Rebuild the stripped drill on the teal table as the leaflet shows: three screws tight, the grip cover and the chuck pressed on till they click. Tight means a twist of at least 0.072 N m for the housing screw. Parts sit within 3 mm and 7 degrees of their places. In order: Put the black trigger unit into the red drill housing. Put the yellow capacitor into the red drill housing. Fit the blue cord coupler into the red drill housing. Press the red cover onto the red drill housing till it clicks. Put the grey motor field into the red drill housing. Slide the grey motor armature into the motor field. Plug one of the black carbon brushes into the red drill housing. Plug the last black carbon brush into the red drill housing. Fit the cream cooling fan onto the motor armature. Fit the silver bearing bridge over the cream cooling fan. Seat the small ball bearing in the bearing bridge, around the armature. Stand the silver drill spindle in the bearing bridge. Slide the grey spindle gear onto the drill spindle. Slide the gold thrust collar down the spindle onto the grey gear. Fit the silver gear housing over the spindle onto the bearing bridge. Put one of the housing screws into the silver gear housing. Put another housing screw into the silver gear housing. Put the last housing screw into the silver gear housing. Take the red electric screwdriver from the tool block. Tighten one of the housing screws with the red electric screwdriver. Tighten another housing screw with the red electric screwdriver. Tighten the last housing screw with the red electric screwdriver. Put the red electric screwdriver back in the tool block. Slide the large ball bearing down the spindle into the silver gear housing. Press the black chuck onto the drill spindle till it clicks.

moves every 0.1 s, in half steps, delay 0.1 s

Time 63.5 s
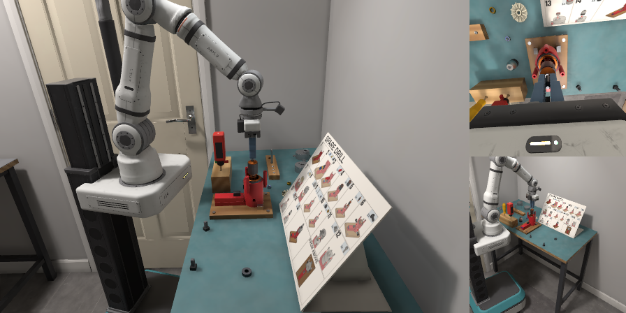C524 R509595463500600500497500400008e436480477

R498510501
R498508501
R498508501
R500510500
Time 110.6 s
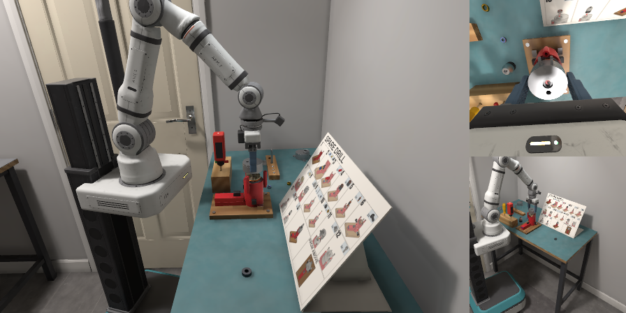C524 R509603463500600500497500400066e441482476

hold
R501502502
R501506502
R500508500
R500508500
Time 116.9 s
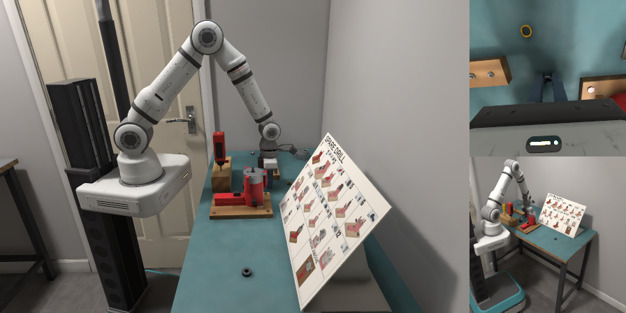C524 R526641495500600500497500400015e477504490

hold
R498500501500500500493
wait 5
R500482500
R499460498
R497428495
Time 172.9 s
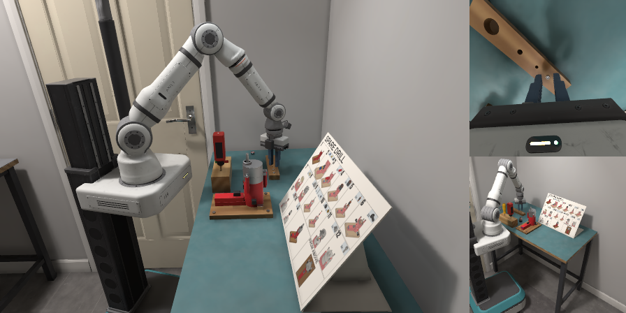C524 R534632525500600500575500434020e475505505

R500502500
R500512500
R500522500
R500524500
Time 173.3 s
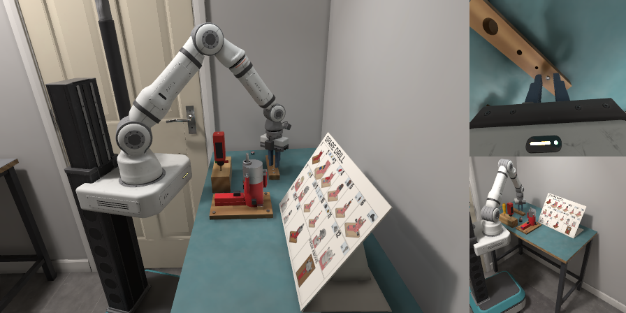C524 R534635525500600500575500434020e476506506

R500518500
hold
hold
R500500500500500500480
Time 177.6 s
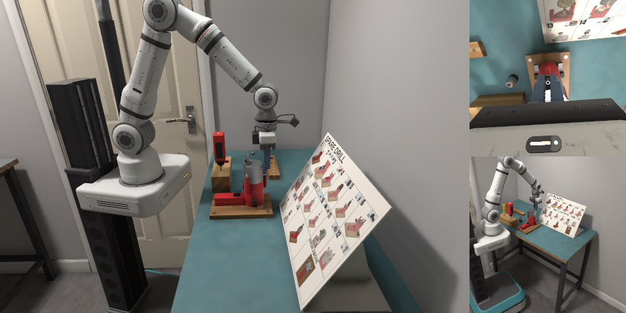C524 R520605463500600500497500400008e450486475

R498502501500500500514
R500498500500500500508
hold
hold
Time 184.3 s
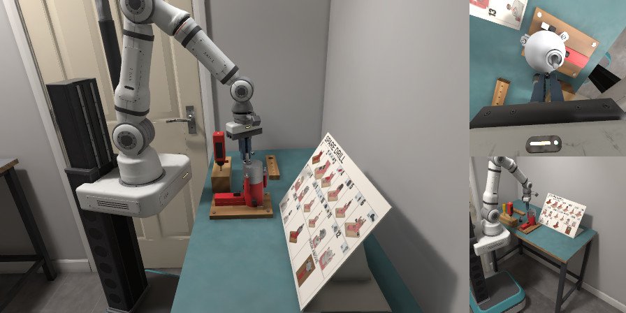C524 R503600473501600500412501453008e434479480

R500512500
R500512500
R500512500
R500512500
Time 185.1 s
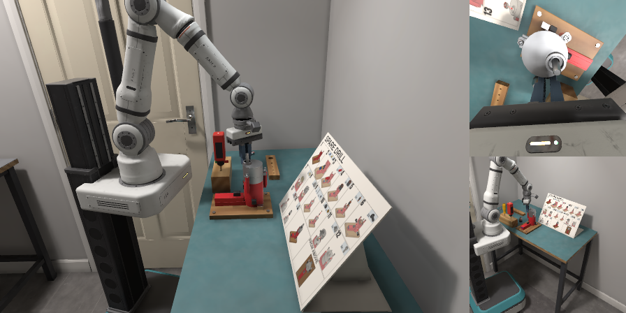C524 R503605473502600500412502453008e437480480

hold
hold
hold
hold
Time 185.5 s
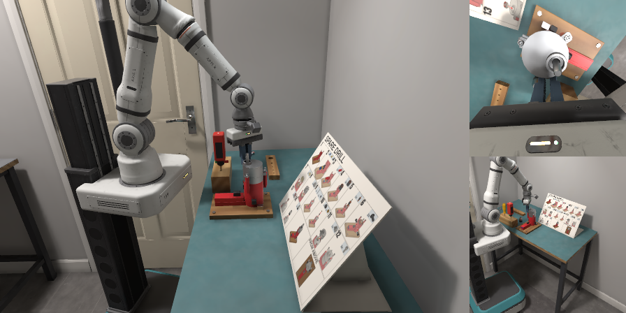C524 R503605473502600500412502453007e437480480

hold
R500500500500500500515
R500500500500500500509
hold
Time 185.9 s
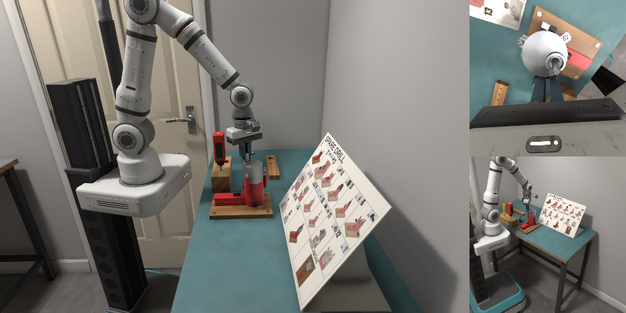C524 R503604473502600501412502453015e437480480

hold
hold
hold
R498482501
R496464505500494500500
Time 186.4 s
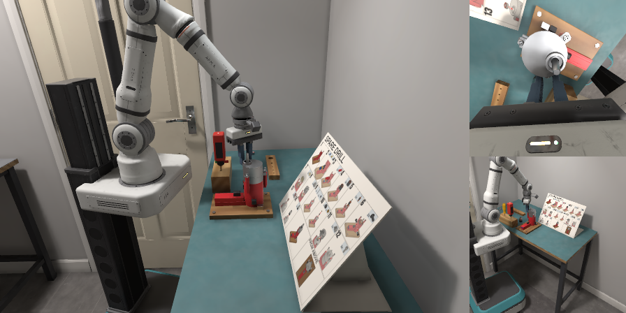C524 R503602473502600500412502453016e436480480

R484446520500480500500
R472440536500464500540
R460440552498450501540
R453446560499440503540
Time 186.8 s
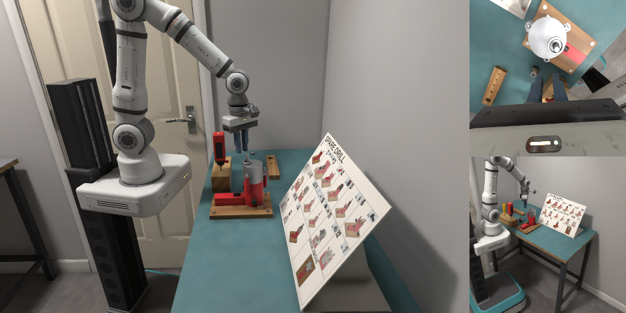C524 R498592480502600500425501434025e423477482

R450452564499436503537
R450456564501436502500
R449456565501436502500
R450460564501438502500
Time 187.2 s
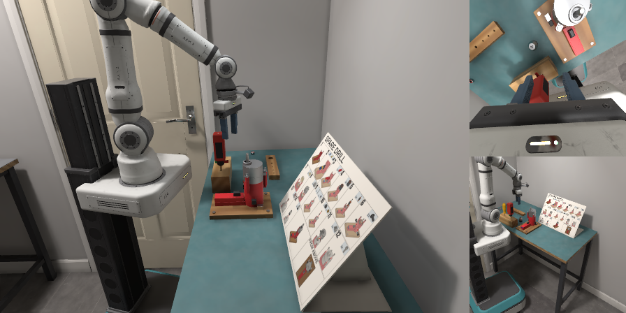C524 R488582493501600500461500408061e408476483

R456472561501442502500
R462488551501448502500
R474508535501466502500
R486522519501482502500
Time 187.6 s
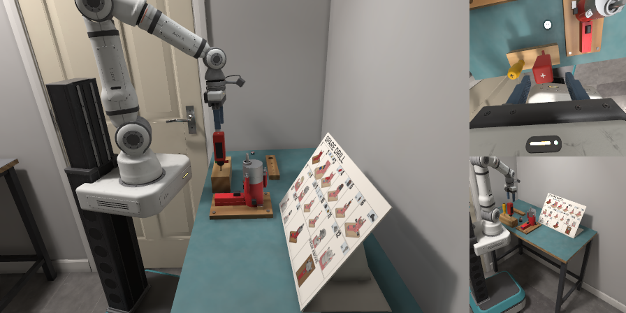C524 R479580503500600499496499400062e401476481

R495520507
hold
hold
hold
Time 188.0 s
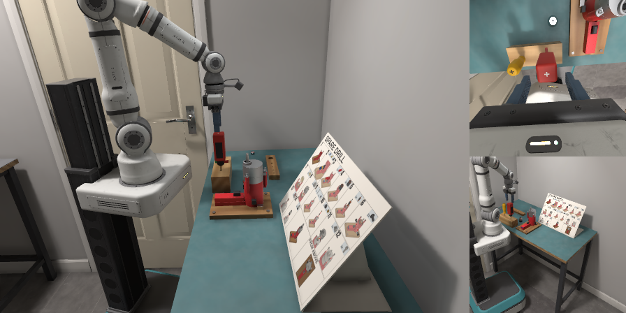C524 R479582504500600500498500400062e402476481

R503522501
R504546503
R503564501
R503568501
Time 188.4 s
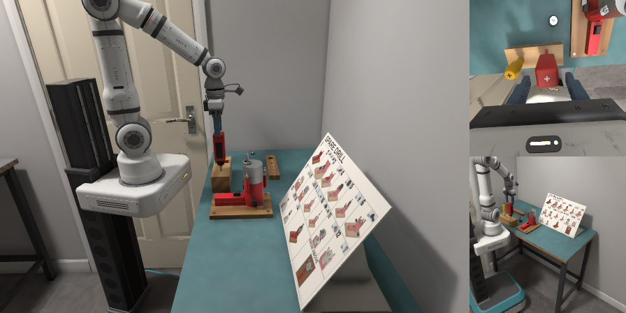C524 R480591504499600500498500400062e408476483

R499556498
R498540501
R500520500
hold
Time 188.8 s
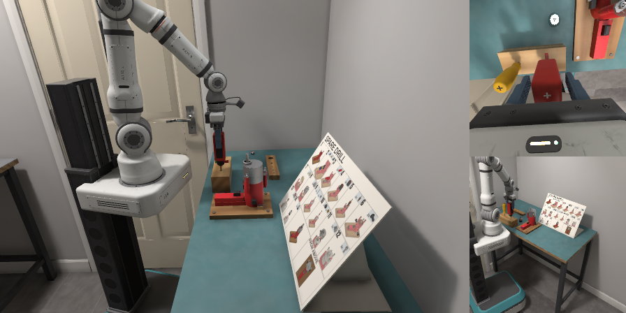C524 R480599504500600500498500400062e415476485

hold
R498498501500500500466
hold
hold
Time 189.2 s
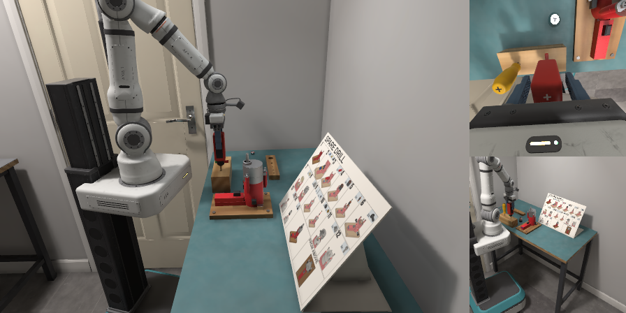C524 R479598504500600500498500400062e415476485

hold
hold
hold
hold
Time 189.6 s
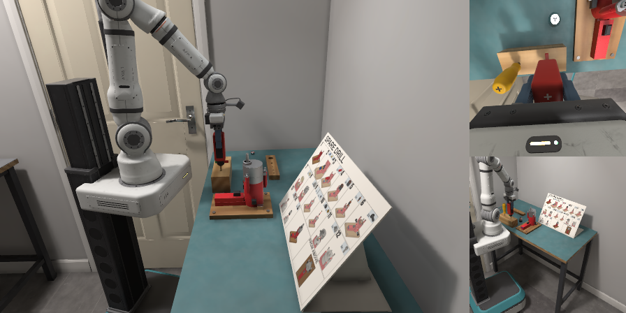C524 R479598504500600500498500400042e415476485

hold
R502478499
R502454499
R500432500
R500424500
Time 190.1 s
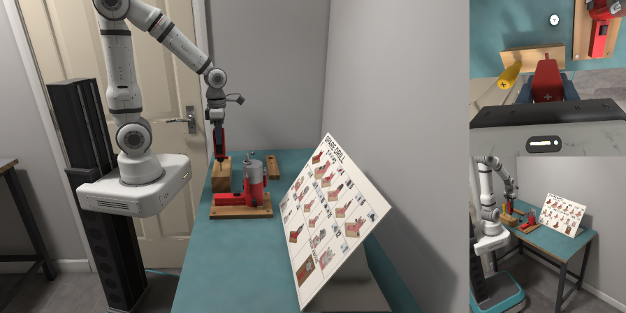C524 R480591504499600500498500400042e409476483

R504414498
R506408490
R517400468
R528398443
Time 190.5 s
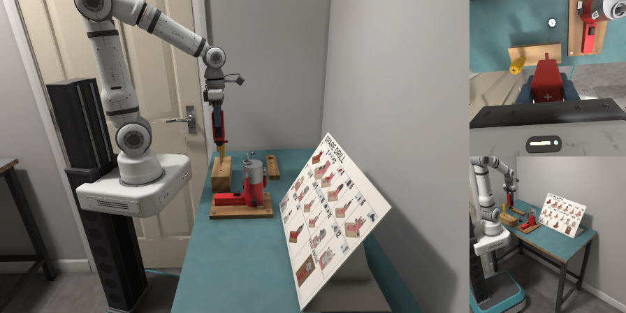C524 R482570500500600500498500400042e399477480

R543410415
R551430397
R556450385499500498500
R558462381
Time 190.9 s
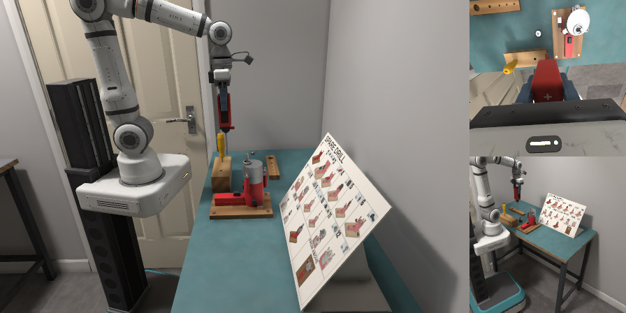C524 R490557482500600501498501400042e400476483

R558470377
R557480382
R545502403
R532522430
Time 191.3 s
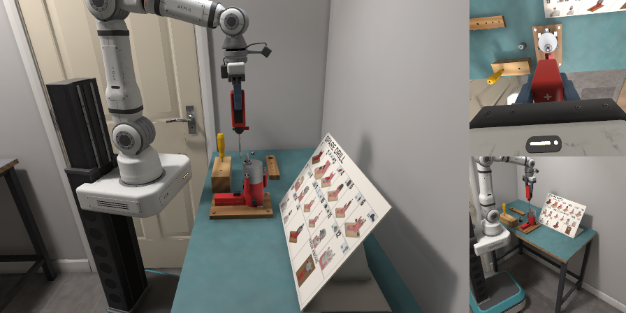C524 R501553459500600501498501400042e413476482

R517536464
R507538487
R500526500
hold
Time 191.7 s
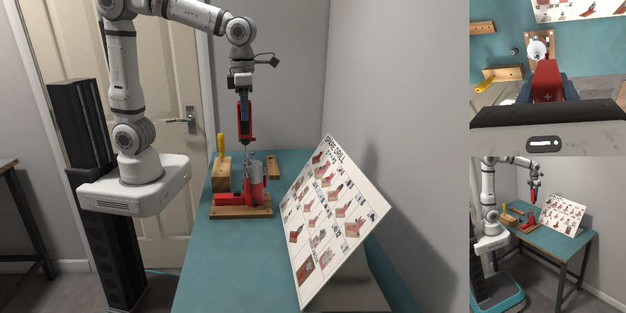C524 R503560455500600500498500400042e417477480

hold
R500498500
hold
R500502500
R500504500
R498506501
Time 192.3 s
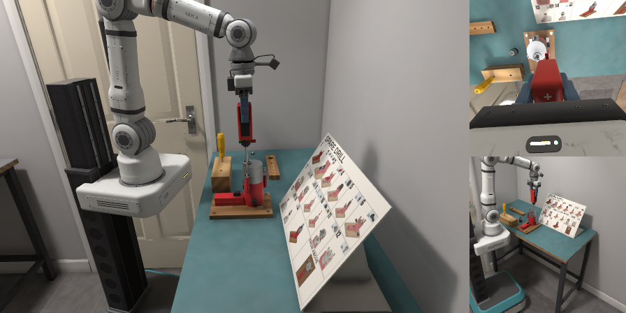C524 R503561455500600500498500400042e417477480

R500506500
R500508500
R500508500
R500508500
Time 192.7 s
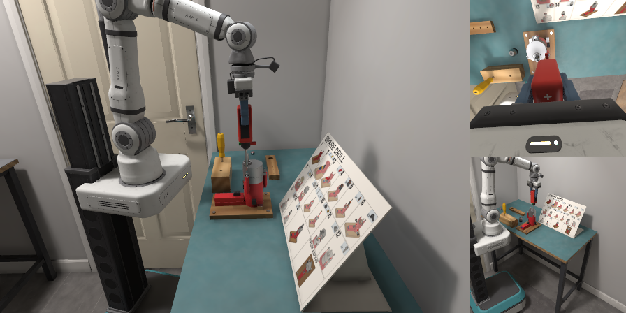C524 R503562455500600500498500400042e418477480

hold
R500508500500500500500
R500506500
hold
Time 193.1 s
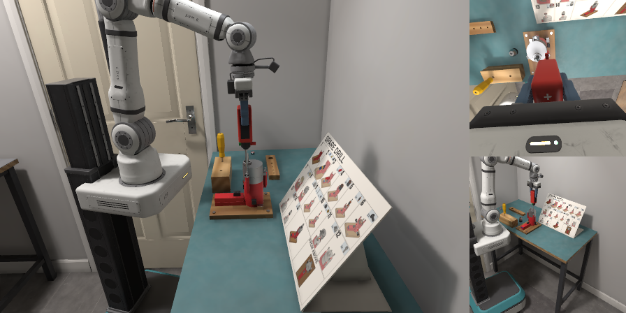C524 R503562455501600500498500400042e418477480

hold
hold
hold
R500506500
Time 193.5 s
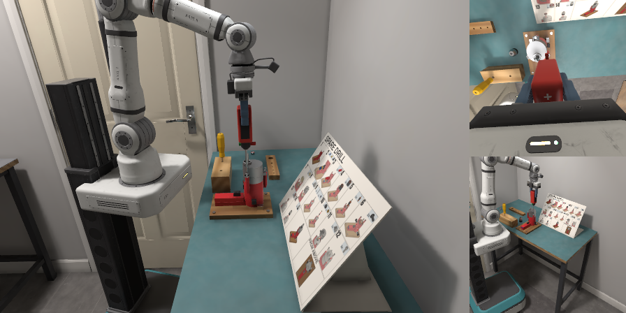C524 R503562455501600500498500400042e418477480

hold
hold
hold
R500508500
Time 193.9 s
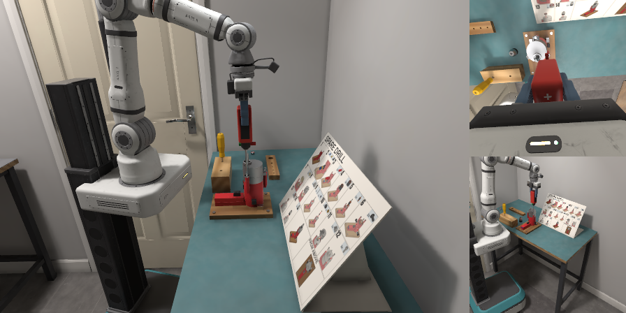C524 R503563455501600500498500400042e418477480

hold
R500506500
hold
hold
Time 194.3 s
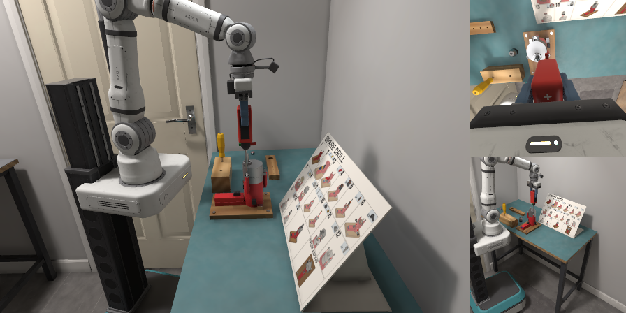C524 R503563455501600500498500400042e418477480

R500506500
hold
hold
hold
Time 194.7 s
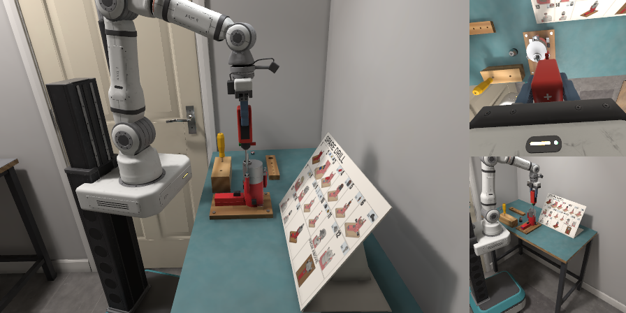C524 R503563455501600500498500400042e418477480

R500508500
hold
R500506500
hold
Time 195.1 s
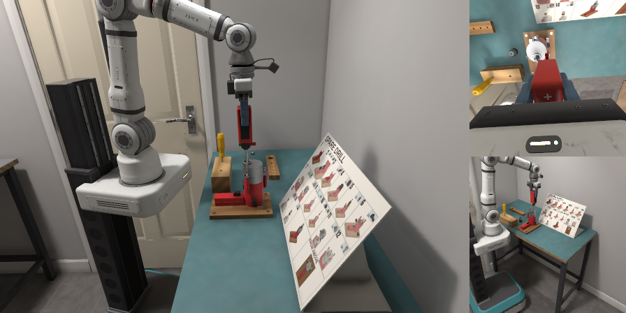C524 R503563455501600500498500400042e418477480

hold
R500506500
hold
hold
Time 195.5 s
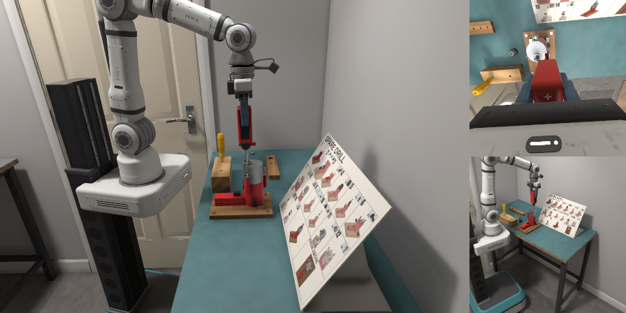C524 R503563455501600500498500400042e418477480

R500506500
hold
R500508500
hold
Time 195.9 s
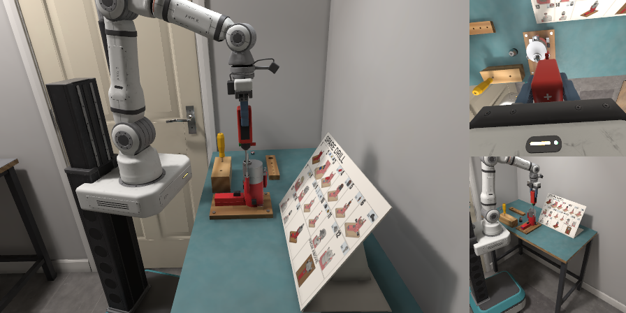C524 R503563455501600500498500400042e418477480

R500506500
hold
hold
R500506500
